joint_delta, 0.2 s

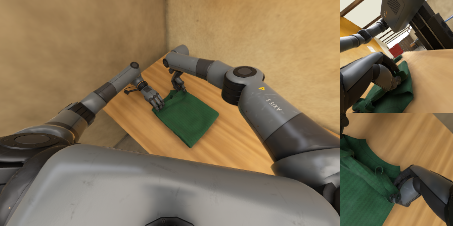R joints 79 7 -87 43 89 -76 -2, 593 10 47, -40 -53 -75, 44 60 -67, 24, tips 17 26 123, 25 67 125, 6 67 124, -14 67 121. L joints 30 39 -33 74 123 -103 -98, 431 135 52, -37 -50 -78, 46 63 -63, 6, tips 18 -41 120, 25 -63 123, 6 -65 123, -14 -64 121. Torso joints 686. Base. Head 9 62. Camera 114 10 621, 46 7 -88, 16 -99 0

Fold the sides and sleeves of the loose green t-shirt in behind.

R496526506544490532518500t500500500i500500500m500500500r500500500 L505505500497492499498503t500504502i500500501m500500500r500501500 B500500500
